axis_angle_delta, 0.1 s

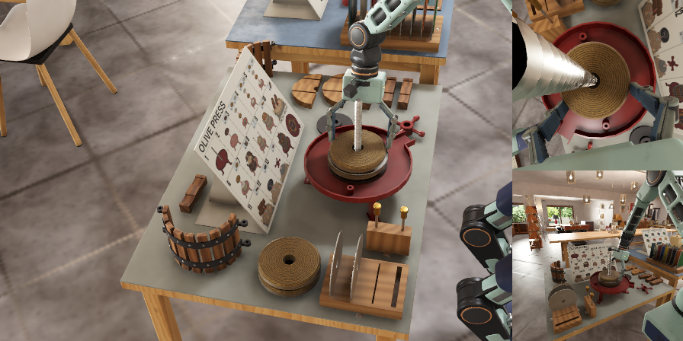R 483 14 128, 1 28 -96, 100 -1 0, 130. Base. Camera 306 1280 1274, 25 -68 -69, -96 -26 -9

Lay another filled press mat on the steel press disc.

gripper: 13.8
base: 0.0 0.0 0.0
